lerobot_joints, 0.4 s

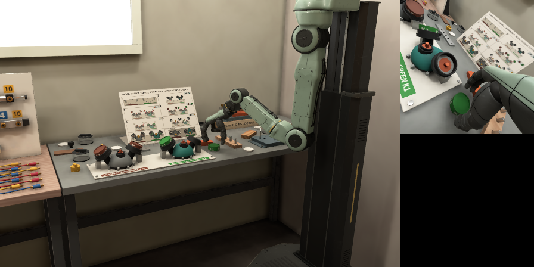R joints 66 -4 126 3 -85 -4, 284 -390 45, 0 0 -100, 47 -88 0, 76, tips 20 9 148, 31 103 150, 8 104 150, -13 48 79. Torso joints 630. Base. Camera 1129 1110 568, -44 -86 -27, -89 46 0
{"j1.pos": 66.1, "j2.pos": -4.1, "j3.pos": 125.9, "j4.pos": 2.5, "j5.pos": -85.1, "j6.pos": -3.6, "grip.pos": 66, "thumb_x.pos": 19.7, "thumb_y.pos": 8.7, "thumb_z.pos": 148.5, "index_x.pos": 30.5, "index_y.pos": 103.3, "index_z.pos": 149.7, "middle_x.pos": 8.4, "middle_y.pos": 103.6, "middle_z.pos": 149.9, "ring_x.pos": -13.2, "ring_y.pos": 48.3, "ring_z.pos": 79.4, "t1.pos": 630.4, "forward.pos": 0.0, "left.pos": 0.0, "turn_left.pos": 0.0}

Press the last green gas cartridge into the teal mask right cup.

{"j1.pos": 66.1, "j2.pos": -5.6, "j3.pos": 123.5, "j4.pos": 2.5, "j5.pos": -80.8, "j6.pos": -3.8, "grip.pos": 52, "thumb_x.pos": 19.7, "thumb_y.pos": 18.2, "thumb_z.pos": 148.5, "index_x.pos": 30.5, "index_y.pos": 94.0, "index_z.pos": 149.7, "middle_x.pos": 8.4, "middle_y.pos": 94.3, "middle_z.pos": 149.9, "ring_x.pos": -13.3, "ring_y.pos": 48.9, "ring_z.pos": 78.8, "t1.pos": 630.4, "forward.pos": 0.0, "left.pos": 0.0, "turn_left.pos": 0.0}
